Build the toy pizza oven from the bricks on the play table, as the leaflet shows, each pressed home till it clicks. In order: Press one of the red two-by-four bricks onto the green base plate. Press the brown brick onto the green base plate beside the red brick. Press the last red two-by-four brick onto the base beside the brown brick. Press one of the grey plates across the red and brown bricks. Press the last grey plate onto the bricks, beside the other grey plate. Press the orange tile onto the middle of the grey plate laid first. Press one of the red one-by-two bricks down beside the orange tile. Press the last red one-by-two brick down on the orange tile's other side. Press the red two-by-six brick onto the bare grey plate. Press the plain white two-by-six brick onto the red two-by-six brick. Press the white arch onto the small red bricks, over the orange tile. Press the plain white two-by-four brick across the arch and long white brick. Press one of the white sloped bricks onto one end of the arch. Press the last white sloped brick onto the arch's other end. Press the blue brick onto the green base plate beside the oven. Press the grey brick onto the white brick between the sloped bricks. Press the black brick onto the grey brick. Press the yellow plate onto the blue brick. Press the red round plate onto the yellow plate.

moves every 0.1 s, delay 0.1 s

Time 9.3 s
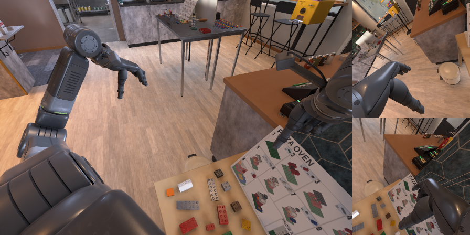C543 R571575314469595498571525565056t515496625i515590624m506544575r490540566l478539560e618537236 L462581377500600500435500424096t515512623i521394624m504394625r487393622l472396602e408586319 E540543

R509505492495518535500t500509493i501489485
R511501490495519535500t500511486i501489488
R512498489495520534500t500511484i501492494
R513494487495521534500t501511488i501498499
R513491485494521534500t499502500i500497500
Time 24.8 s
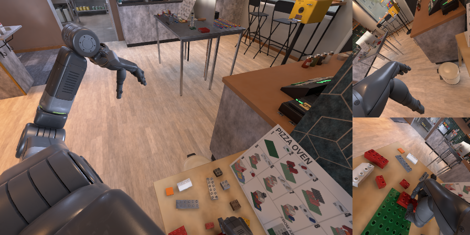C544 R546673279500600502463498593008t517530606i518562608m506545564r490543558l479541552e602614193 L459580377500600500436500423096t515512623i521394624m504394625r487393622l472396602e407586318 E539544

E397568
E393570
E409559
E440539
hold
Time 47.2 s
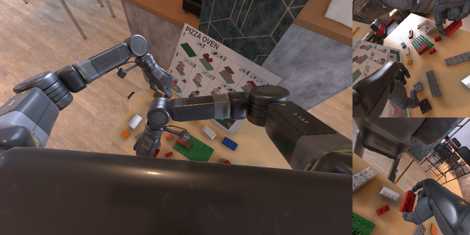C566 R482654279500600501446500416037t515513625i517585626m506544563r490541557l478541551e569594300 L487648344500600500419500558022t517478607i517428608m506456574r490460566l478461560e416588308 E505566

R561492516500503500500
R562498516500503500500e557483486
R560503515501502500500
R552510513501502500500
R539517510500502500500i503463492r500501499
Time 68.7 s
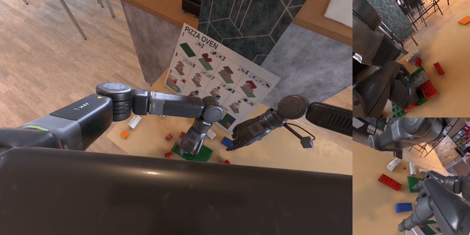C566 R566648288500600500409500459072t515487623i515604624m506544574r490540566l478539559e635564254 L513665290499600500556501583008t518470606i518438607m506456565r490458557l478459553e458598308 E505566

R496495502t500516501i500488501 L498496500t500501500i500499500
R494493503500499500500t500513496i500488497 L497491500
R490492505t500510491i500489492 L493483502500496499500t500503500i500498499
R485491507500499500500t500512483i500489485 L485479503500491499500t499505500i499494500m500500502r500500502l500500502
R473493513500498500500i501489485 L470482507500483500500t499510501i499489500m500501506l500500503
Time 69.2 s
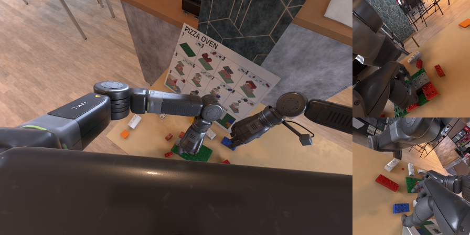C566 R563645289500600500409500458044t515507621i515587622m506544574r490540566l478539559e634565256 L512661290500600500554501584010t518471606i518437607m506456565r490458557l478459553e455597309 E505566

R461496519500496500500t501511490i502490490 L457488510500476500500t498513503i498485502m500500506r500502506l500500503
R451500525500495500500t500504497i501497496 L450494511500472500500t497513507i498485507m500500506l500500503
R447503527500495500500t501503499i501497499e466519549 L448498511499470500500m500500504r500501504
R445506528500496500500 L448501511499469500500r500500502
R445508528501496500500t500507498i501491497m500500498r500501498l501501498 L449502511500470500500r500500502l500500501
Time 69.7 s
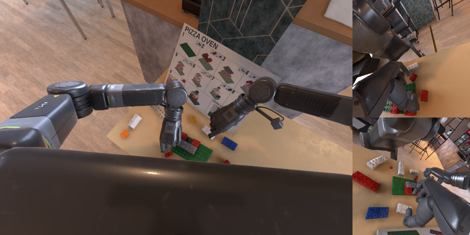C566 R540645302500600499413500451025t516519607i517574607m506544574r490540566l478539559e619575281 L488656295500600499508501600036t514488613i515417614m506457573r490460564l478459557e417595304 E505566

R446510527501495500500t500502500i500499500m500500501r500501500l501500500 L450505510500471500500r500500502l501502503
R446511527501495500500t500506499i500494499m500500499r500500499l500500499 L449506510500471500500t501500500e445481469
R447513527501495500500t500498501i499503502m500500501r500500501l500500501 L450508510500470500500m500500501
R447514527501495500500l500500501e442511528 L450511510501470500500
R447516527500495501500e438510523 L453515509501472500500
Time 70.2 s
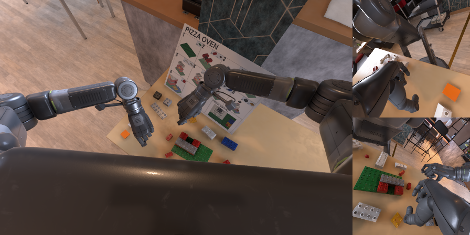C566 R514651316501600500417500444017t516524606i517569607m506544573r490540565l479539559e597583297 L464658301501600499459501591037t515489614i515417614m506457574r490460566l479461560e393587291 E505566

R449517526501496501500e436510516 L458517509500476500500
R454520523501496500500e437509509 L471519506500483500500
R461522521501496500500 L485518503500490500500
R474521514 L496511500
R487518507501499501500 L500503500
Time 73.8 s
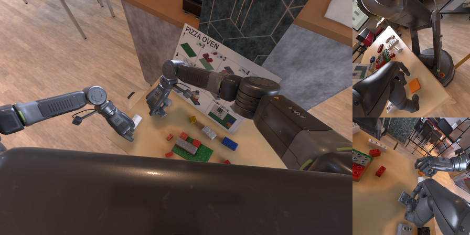C566 R484664331500600500422500437008t518529607i518561608m506544568r490541561l478540556e557590304 L446669305501600500427501569037t515489614i515417614m506457575r490460566l479461560e383583279 E505566

R507490494500498500500e512494504
R514481487500496500500
R527477477500493500500
R537479466500490500500
R544482460500488500500i501496499r500500499l501500499e552492494
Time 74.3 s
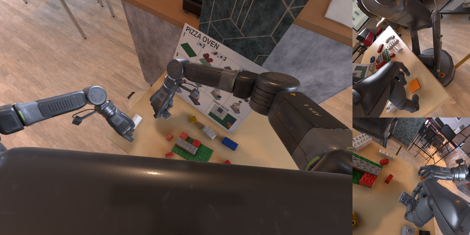C566 R492657324500600501427501432008t518529607i518561608m506544568r490541561l478540556e567587305 L446669305501600500427501569037t515489614i515417614m506457575r490460566l479461560e383583279 E505566

R547486457500487500500i501496498m500500499e550491491
R548492456500487500500t500503498i501495498m500500498r500501498l500500498e547493487
R546498456500487500500i501494497r500501498l500501498e543495483
R540506462499489500500m500500498r500501498e532499483
R530514472499492500500
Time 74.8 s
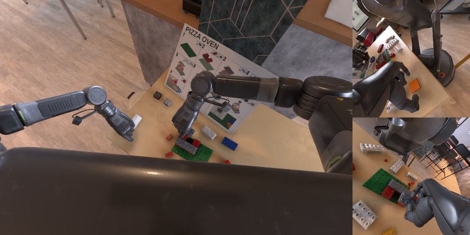C566 R515653302499600502445501417008t518530607i518561608m506544566r490542559l478541553e593583299 L446669305501600500427501569037t515489614i515417614m506457575r490460566l479461560e383583279 E505566

R517521484499495500500i501495498
R506522495t499501498
R501514500t499501499m500500501r500500501l500499501
R500504500m500500502
Rr500499502
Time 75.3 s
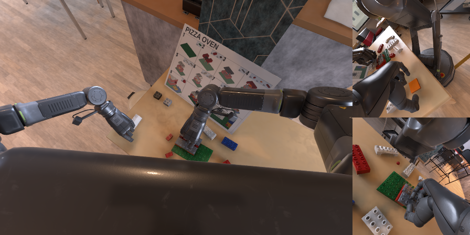C566 R521662296499600501450501414008t518529607i518561609m506544566r490542559l478540554e598587294 L446669305501600500427501569037t515489614i515417614m506457575r490460566l479461560e383583279 E505566

hold
hold
R500501498
R499502496
R499502496500500499500
R500501497
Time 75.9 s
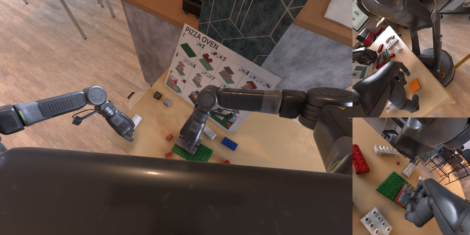C566 R521662295499600501450500414008t518529607i518561609m506544567r490541560l478540554e598587294 L446669305501600500427501569037t515489614i515417614m506457575r490460566l479461560e383583279 E505566

R500501498
R500502498
R500503499
R501503499
hold
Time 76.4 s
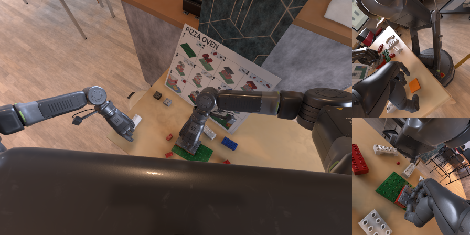C566 R521664294500600501450501414008t518529607i518561609m506544567r490541560l478540554e597588294 L446669305501600500427501569037t515489614i515417614m506457575r490460566l479461560e383583279 E505566

hold
R502506499
R503510498499500500500t499502498
R503513498t499503498i501495498r500501499
R504515497499500499500t500504499m500500499
R504516496501500497500t500504499m500500498r500501498l501501499
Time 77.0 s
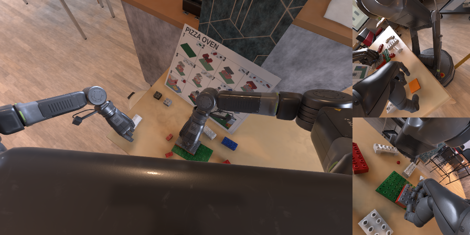C566 R521665295500600500449500414008t518530606i518561607m506544567r490542560l478540554e597589294 L446669306501600500427501569037t515489614i515417614m506457575r490460566l479461560e383583280 E505566

R504518495503500497500
R504518496499500500500r500500498
R505518496495500502500m500501499l500500499
R505518496498500500500
R504517495503500497500
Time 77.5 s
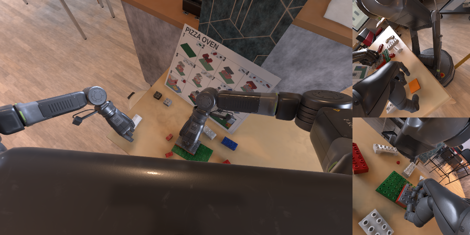C566 R521665295499600498449498414009t518530605i518562606m506544565r490542558l479541553e596589293 L446669306501600500427501569037t515489614i515417614m506457575r490460566l479461560e383583280 E505566

R503512495e499501501
R503508497501500499500e500500501
R502504498
R502501498501500500500
Ri501494499
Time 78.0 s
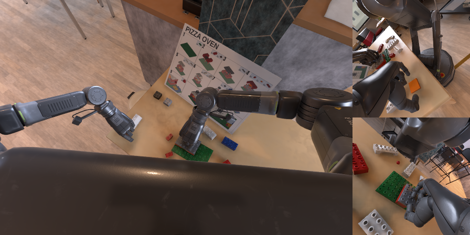C566 R521665294501600499449500414009t518530607i518561607m506545565r490542557l478541552e597588294 L446669305501600500427501569037t515489614i515417614m506457575r490460566l479461560e383583279 E505566

hold
R501502499
hold
Rt500503498i500496499
R501500499t500501499i500499499
R501498499t500499500i500501500
R501495500t500498500
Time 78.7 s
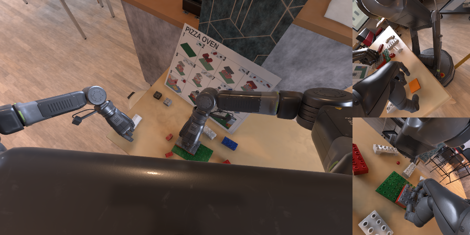C566 R521664294501600500449500414009t518530607i518561608m506545565r490542557l478541552e597588294 L446669305501600500427501569037t515489614i515417614m506457575r490460566l479461560e382582279 E505566

R501492500t500497500i500502500
R501493500t500498500i500503500
Rt500500499i500503500m500499504r500500502l500499502
Rm500500506r500497504l501497503
Rm500500506r500499506l501499505
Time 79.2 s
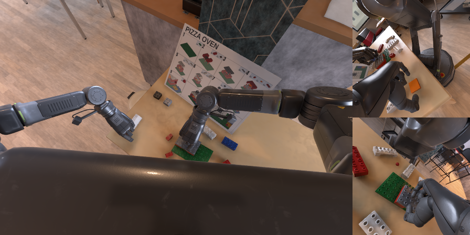C566 R521662294501600500449501414012t518527607i518565608m506544567r490542559l478540553e597587294 L446669305501600500427501569037t515489614i515417614m506457575r490460566l479461560e382583279 E505566

R500500500t500503500i500497500m500499506r500499507l501500506
R497500501500499501500t500505500i500495500m500499504
R494500503499499502500i500495500l500500502
R492501504498500502500t500504500i501495500
R492501504
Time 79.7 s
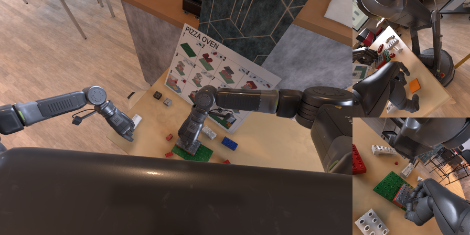C566 R519662295499600499450499414005t518532607i518560608m506543574r490540566l479539559e596587295 L446669305501600500427501569037t515489614i515417614m506457575r490460566l479461560e382583279 E505566

R492500504498500501500t500502500i500497500
R493501504498500501500t500502500
R497507501t500502500
R500512499t500499499
R503514498499500500500t500501499i500497499m500500499r500500498l500500499
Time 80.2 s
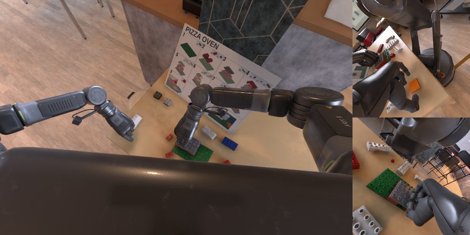C566 R515664297498600496450496414000t518536606i519556607m506543574r490540566l479539559e592589296 L446669305501600500427501569037t515489614i515417614m506457575r490460566l479461560e383583279 E505566

R504516497499501499500m500500497r500500497l500500497
R505517497502501497500l501500497
R506517498504500496500i500498502m500500497r500500497
R507517499498499500500m500500497r500500497l501501498
R507517500492500504500
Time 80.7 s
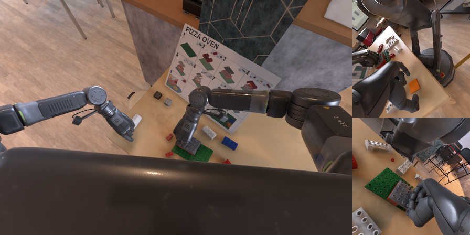C566 R515665297500600498449498414000t518538602i520553603m507543570r490540563l479539556e591590296 L446669306501600500427501569037t515489614i515417614m506457575r490460566l479461560e383583280 E505566

R507517500497500501500m500500497r500500497l500500498e498506497
R507515499504500497500m500500497l500500498e499500500
R506511500504500498500e501500500
R505506501m500501498r500501498l500501498
R505501502500499501500
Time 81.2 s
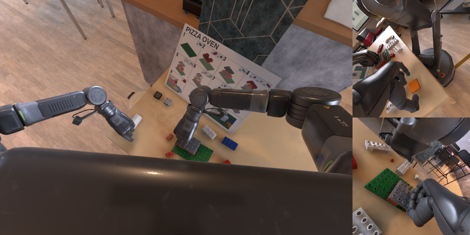C566 R515665296498600496449495414000t518539602i520553604m507544566r490540559l479540553e592589296 L446669305501600500427501569037t515489614i515417614m506457575r490460566l479461560e383583280 E505566

R504497503501499501500t500499502m500501498l500501499
R502493502r499502499
R501491501i500501501
R500493500t500499502i499504502m500499509r500499508l501498507
hold
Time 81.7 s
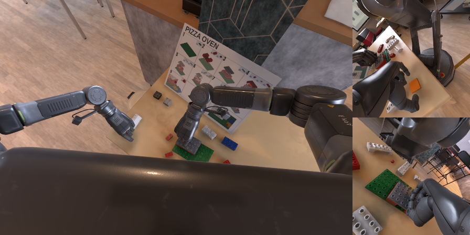C566 R515662297497600497450496414000t518538604i519553606m507545564r490542558l478541552e592588296 L446669305501600500427501569037t515489614i515417614m506457575r490460566l479461560e382582279 E505566

hold
Ri500501500l500500502
Rm499500502 L501500500t500498496i500503496
L500504500500499501500t501495493i501505493
R501499499 L499508500i501505494
L500508499t501496496i501504497
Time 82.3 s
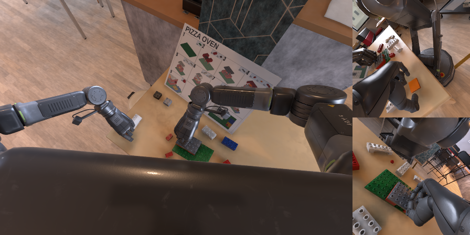C566 R515662297497600497450496414000t518537606i519557608m506543574r490540566l479539559e593588296 L445670305500600500427500568031t516485609i516421609m506457575r490460566l479461560e383583279 E505566

L501507499t500496499i500504500
Lt500495500i500505500
Lt501495500i501505500
Li501505500
Li501505500
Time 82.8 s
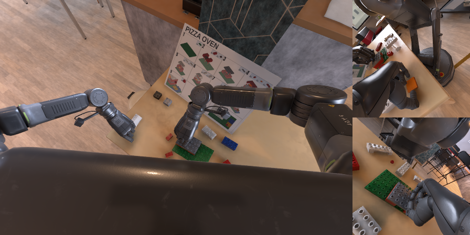C566 R515662297497600497450496414000t518537606i519557608m506543574r490540566l479539559e593588296 L445672305500600500427500568022t516479607i517427607m506457575r490460566l479461560e384584280 E505566

L500500500t500499500i500505500
Lt500499500i500505501
Lt500497500i500504501
Lt500501500i500500501
Lt500498499i500502499m500500498r500500499l500500498
Lm500500497r500500497l501500497
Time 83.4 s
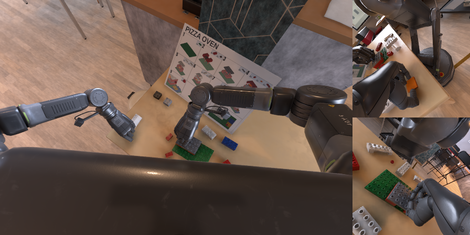C566 R515662297497600497450496414000t518537606i519557608m506543574r490540566l479539559e592588296 L445672305500600500427500568017t517477607i517433608m506457575r490460566l479461560e384584280 E505566

Lt500496499i500503499m500500497
Lm500500497r500500497l501500497
L501496500m500500497r500500497
L501492500m500500497l500499498
L501485500m500500497r500499498
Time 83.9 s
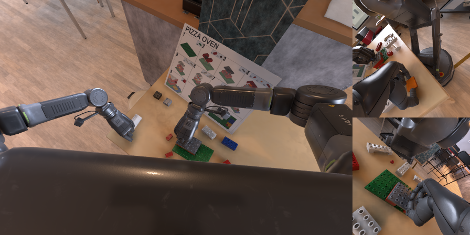C566 R515662297497600497450496414000t518537606i519557608m506543574r490540566l479539559e593588296 L445672305500600500427500568015t517475606i517433608m506457570r490460562l479461556e384584279 E505566

L501481499
L501486500m500499498r499499498l500499499
hold
hold
hold
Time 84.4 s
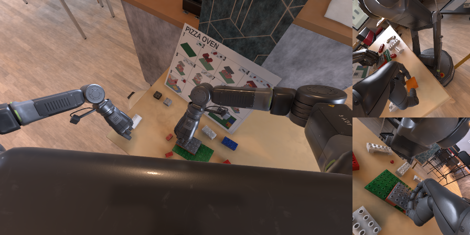C566 R515662297497600497450496414000t518537606i519557608m506543574r490540566l479539559e593588296 L445666306500600500427500568016t517475607i517433608m506456566r490459559l479459554e382581279 E505566

R502493499500501500500t500494501i499506500 L509490497500499501500
R504487498500502500500t499489501i498511500 L520481495
R510483494500505500500t499484500i498516500 L536478492501497501500
R516481489500508500500t498483502i498517501 L550480489501496501500e512508514
R523480484501511500500t498485506i498515506 L559484487500495502500e520515519
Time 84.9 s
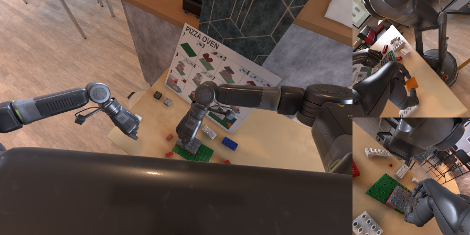C566 R518656295497600497445496417019t517524607i517571608m506543575r490540566l479539559e597586295 L456659303499600500424499565016t517475607i517433608m506456566r490459559l478459554e383581280 E505566

R527481482501513499500t497490506 L563487487500495502500e528521521
R530483480500514499500 L565490486500495501500e534525522
R531485479500515499500 L564493486500495501500
R531487478500516499500t500499500 L563497486500495502500
R531488477500517499500t501500500 L563500486500495502500
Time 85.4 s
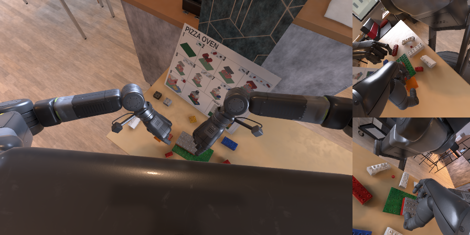C566 R532647285498600499426498433037t514511613i515583614m506543575r490540566l479539559e616579283 L489654296495600500419496559016t517475607i517433608m506456566r490459559l478459554e398592291 E505566

R530492478500516499500 L558506487500495501500
R529495480500515499500 L551511488500495500500
R524500483500512499500 L533516492
R518504487500509499500 L514516497501499500500
R510507492500506500500 L503511500
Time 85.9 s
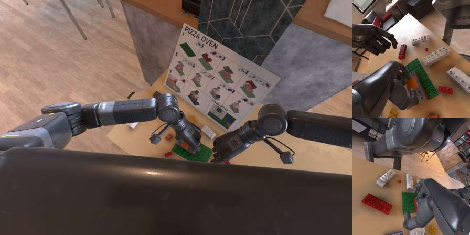C566 R546645275500600500411500455037t515511613i515583614m506543575r490540566l479539559e631570261 L514660290493600500415494553016t517475607i517433608m506456566r490459559l478459554e421605297 E505566

R504509497500503500500 L499504500
R501507500
hold
hold
hold
hold
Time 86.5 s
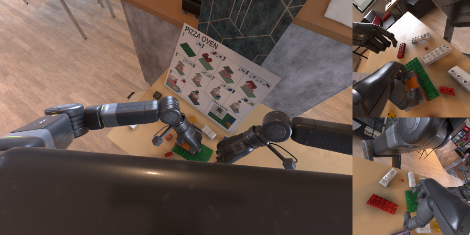C566 R549648273500600500409500459037t515511613i515583614m506543575r490540566l479539559e633569257 L514662290493600500415494553016t517475607i517433608m506456566r490459559l478459554e422606296 E505566

R498499500
R497499501 L498500501
R497499501
hold
hold
L498499501498499500500
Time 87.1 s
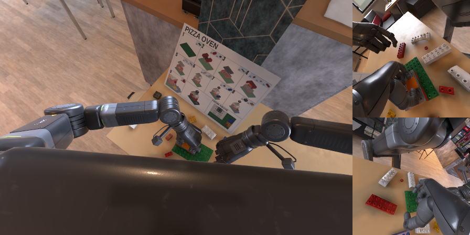C566 R548648273500600500409500459037t515511613i515583614m506543575r490540566l479539559e633569257 L514662290493600500415494553016t517475607i517433608m506456566r490459559l478459554e422606296 E505566

hold
L499501501498499500500
L499504500
L499504500500500500500t500499499i501504498
L499503500
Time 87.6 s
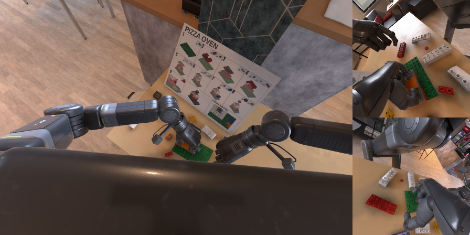C566 R548648273500600500409500459037t515511613i515583614m506543575r490540566l479539559e633569257 L514663290493600498415495552016t517475607i517433608m506456566r490459559l478459554e422606296 E505566

hold
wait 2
L499500500t500499500i500502500
L499499500t499500500i500501500
L499497500t500501500i500499500
L499495500t500502500i500498500
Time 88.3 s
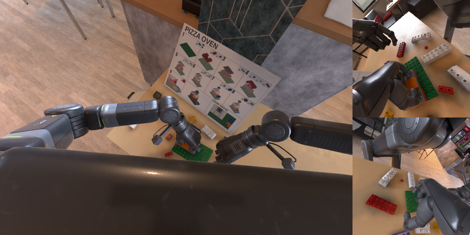C566 R548648273500600500409500459037t515511613i515583614m506543575r490540566l479539559e633569257 L514663290493600498415495552016t517475607i517433608m506456566r490459559l478459554e422606296 E505566

L500494500t500503500i500497500
L500493500t499505500i499494500m500500503r500500502l500500502
Lm500501505
Lt500502500m500500506
Lm500500505r500500502l500500502
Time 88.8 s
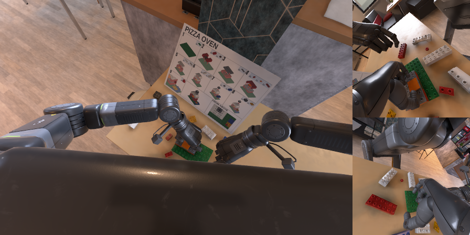C566 R548648273500600500409500459037t515511613i515583614m506543575r490540566l479539559e633569257 L514661290493600498415495552024t516481607i517426608m506456571r490459561l478459556e422605296 E505566

hold
Lt500497500i500503500r500501505l501502504
L499499500500500499500t501492500i501508500
L499499501500500498500t501489500i502512500l501501502
L499500501500500498500t501490500i502512500
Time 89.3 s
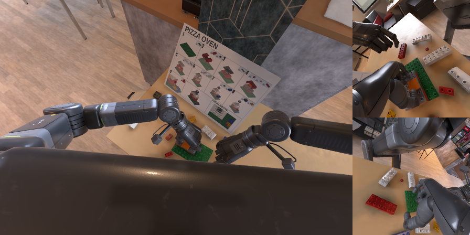C566 R548648273500600500409500459037t515511613i515583614m506543575r490540566l479539559e633569257 L514661290494600498415496552014t517474607i517433608m506456574r490460566l479461560e421605296 E505566

L499500500500500497500t500493500i501507500
L499499500500500497500t500496500i500505500
L499499500500500497500t500496500i500503500
Lt500502499
L499500500500500498500t500502498i501505498m500500498r500500498l500500498
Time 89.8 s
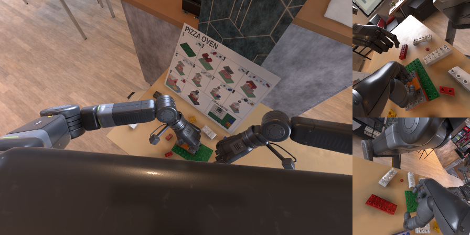C566 R548648273500600500409500459037t515511613i515583614m506543575r490540566l479539559e633569257 L514661290498600498415500552002t517466607i518442608m506456574r490460566l479461560e420606295 E505566

L499500501500500497500t500499500i500501500m500500501r501500500l501500500
L499500500500500497500t500497500m500500501r501500500l500500501
L499500500500500497500t500496501r500500501l500500501
Lt500500499i500501500
L499505500499500499500t500498499i500503499m500500498r499500498l500500498
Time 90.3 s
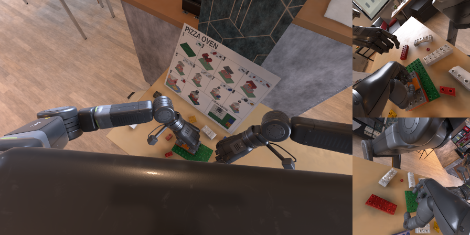C566 R548648273500600500409500459037t515511613i515583614m506543575r490540566l479539559e633569257 L514661290503600498415504552000t517465606i519443608m507456574r490460566l479461560e418606294 E505566

L498511499t500501500i500501500m499500500r499500500l501500500
L498511499t500498499i500502499m500500499r500500499l500500499
L497511499500500502500t500499501i500497501m500500501r500500501l500500501
L496510499501500505500t500499502i499497502
L496511499502500506500t500501502i499498502
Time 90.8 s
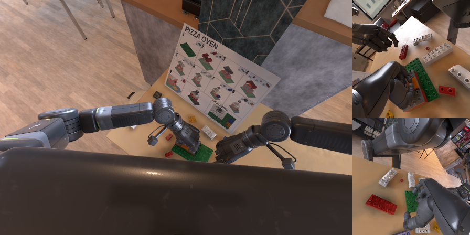C566 R548648273500600500409500459037t515511613i515583614m506543575r490540566l479539559e633569258 L514664290503600497414504552000t517463604i519445605m506456574r490460565l478461559e418607293 E505566

L496511499499500499500t501500501i500501502m500500499r500500499l501500499
L495511499496500493500t501499500i500502501m500500497r500500497l501500497
L495511499498500497500
L496510499502500504500m500500497r500500497l501500497
L497506500m500500497r500500497l501499497
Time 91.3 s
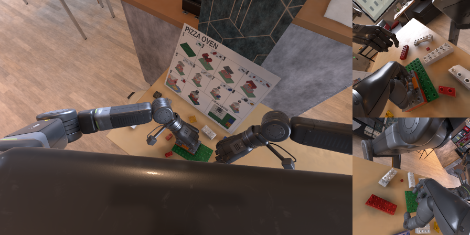C566 R548648273500600500409500459037t515511613i515583614m506543575r490540566l479539559e633570258 L514664290505600496414507551000t518461602i519446604m507456571r490460563l479461557e418607292 E505566

L497502500501501502500
L498499500500501500500m500500497r500500497l500500498
L499495501500500499500i500500502m500500497r500499498l500499498
L499491501t500499501m500500497r500499498
L500488501t499502502i499496502m500500503r500500504l500501504
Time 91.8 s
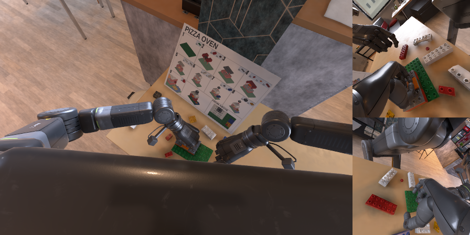C566 R548648273500600500409500459037t515511613i515583614m506543575r490540566l479539559e633569257 L514662290503600497414504552000t518461604i519447606m507456567r490460559l479460553e418606293 E505566

L499492500l500501504
Lm500499505
Lm499499504r500500502l500500502
Lm500500502r500500502
R499499500 L499498500t500503500i499497500m500500502r500500502l500500502
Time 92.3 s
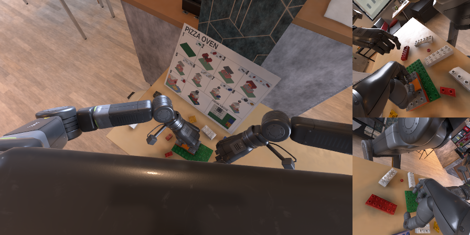C566 R548648273500600500409500459037t515511613i515583614m506543575r490540566l479539559e633569257 L514660290503600497414504552000t517463606i518443608m506456572r490460564l478461558e418606294 E505566

R498497500e499497504 L494490499t500508502i499492500r500500502
R496495501 L487481498501501500500t500513502i499487500m500500502
R493491503500499500500 L473477496501502500500t499515501i498485500
R488488506500497500500 L459476493500502501500t499511499m500501501
R474491513500495500500 L449479491500502501500
